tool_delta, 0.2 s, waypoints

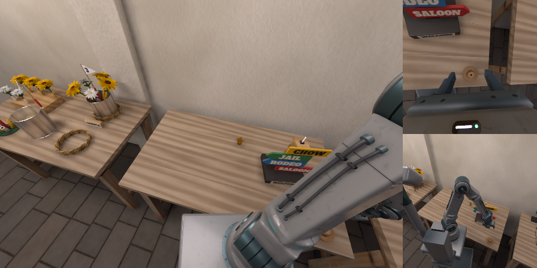R 504 607 188, 25 94 22, 96 -22 -17, 69. Base. Camera 804, 0 75 66, 100 0 0

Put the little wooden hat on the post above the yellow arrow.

R460516532506501532500 B500500500
